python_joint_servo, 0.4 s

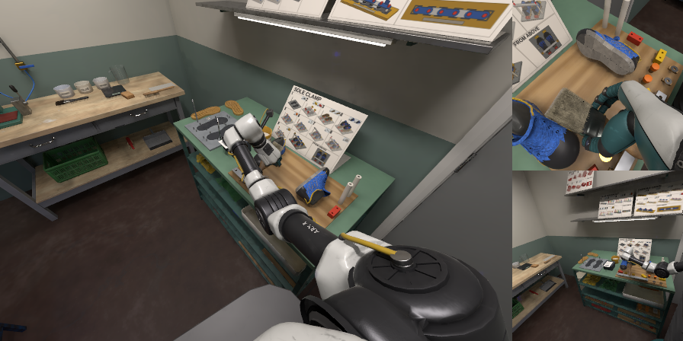R joints 46 7 57 -24 -107 154, 570 -406 121, 47 -24 -85, -84 -42 -34, 45, tips 16 14 125, 24 73 126, 7 74 125, -10 43 56, -22 42 51. Torso joints 415. Base. Head -30 45. Camera 67 -45 670, 61 -35 -71, -50 -87 0
arm.servo_j([0.810, 0.123, 0.991, -0.411, -1.865, 2.689])
arm.gripper.move(0.045)
arm.move_thumb(0.016, 0.014, 0.125)
arm.move_index(0.024, 0.073, 0.126)
arm.move_middle(0.007, 0.074, 0.125)
arm.move_ring(-0.010, 0.043, 0.056)
arm.move_little(-0.022, 0.042, 0.051)
torso.move(0.415)
base.move(0.000, 0.000, 0.000)
head.move(-0.524, 0.785)

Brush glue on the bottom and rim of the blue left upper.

arm.servo_j([0.811, 0.134, 0.983, -0.440, -1.849, 2.580])
arm.gripper.move(0.030)
arm.move_thumb(0.017, 0.046, 0.117)
arm.move_index(0.023, 0.058, 0.122)
arm.move_middle(0.006, 0.058, 0.119)
arm.move_ring(-0.010, 0.042, 0.056)
head.move(-0.522, 0.784)
